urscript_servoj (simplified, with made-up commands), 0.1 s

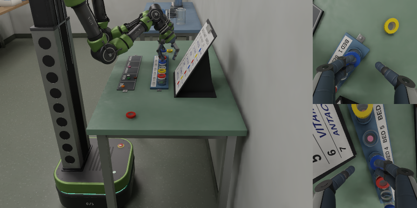R joints -44 14 102 -34 -89 -132, 487 75 88, 5 -1 -100, -98 21 -5, 46, tips 0 -32 145, 12 31 146, -12 31 146. L joints 6 -3 123 -17 -80 -157, 482 296 83, 3 2 -100, 85 52 4, 48, tips 0 33 145, 12 -32 147, -12 -33 147. Torso joints 656. Base. Camera 500 -1462 655, -5 87 -49, 100 5 -2
right: servoj([-0.7658, 0.2397, 1.7863, -0.5996, -1.5499, -2.3000])
right: rq_move(161)
right: set_thumb([0.000, -0.032, 0.145])
right: set_index([0.012, 0.031, 0.146])
right: set_middle([-0.012, 0.031, 0.146])
left: servoj([0.0987, -0.0599, 2.1386, -0.3017, -1.4004, -2.7409])
left: rq_move(158)
left: set_thumb([0.000, 0.033, 0.145])
left: set_index([0.012, -0.032, 0.147])
left: set_middle([-0.012, -0.033, 0.147])
set_torso([0.656])
set_base([0.000, 0.000, 0.0000])

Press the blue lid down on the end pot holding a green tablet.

right: servoj([-0.7676, 0.2375, 1.7894, -0.6011, -1.5509, -2.2987])
right: rq_move(160)
right: set_thumb([0.000, -0.033, 0.145])
left: servoj([0.0945, -0.0633, 2.1586, -0.3080, -1.4059, -2.7400])
left: set_thumb([0.000, 0.032, 0.146])
left: set_middle([-0.012, -0.032, 0.148])
set_base([0.000, 0.000, 0.0004])
